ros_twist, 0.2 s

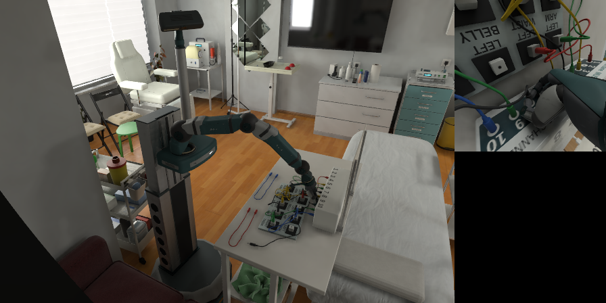R 717 265 901, 64 -37 -68, -14 81 -57, 0, tips 21 37 106, 18 59 108, 6 45 63. Base. Camera 1026 -963 1915, -51 71 -49, 82 57 -3

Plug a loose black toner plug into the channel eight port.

twist: {linear: {x: -0.011, y: -0.001, z: -0.003}, angular: {x: 0.00, y: 0.00, z: 0.00}}
gripper: {position: 0.000}
thumb: {thumb_x: -0.003, thumb_y: -0.011, thumb_z: 0.007}
index: {index_x: -0.003, index_y: 0.006, index_z: 0.006}
middle: {middle_x: 0.000, middle_y: 0.000, middle_z: 0.000}
cmd_vel: {linear: {x: 0.000, y: 0.000}, angular: {z: 0.00}}
